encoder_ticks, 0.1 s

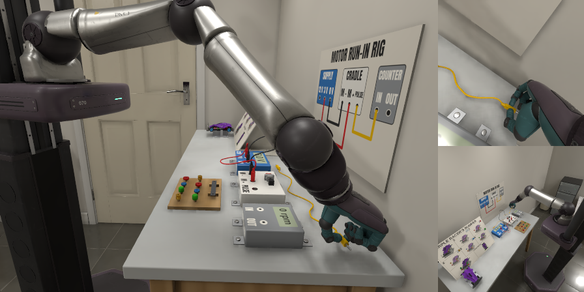R joints -6 85 -39 55 -81 -46 97, 739 -44 20, -4 11 -99, 94 34 0, 0, tips 18 35 106, 19 55 109, 6 44 69, -10 41 61, -21 40 56. Torso joints 782. Base. Camera 628 -470 315, -29 92 -28, 95 30 1
1980,3012,1606,2677,1127,1524,3147,0,18,35,106,19,55,109,6,44,69,-10,41,61,-21,40,56,782,0,0,2048

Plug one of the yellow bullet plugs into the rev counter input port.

1969,2975,1594,2703,1110,1507,3164,0,19,46,101,21,45,102,6,44,68,-10,41,60,-21,41,55,782,0,0,2048
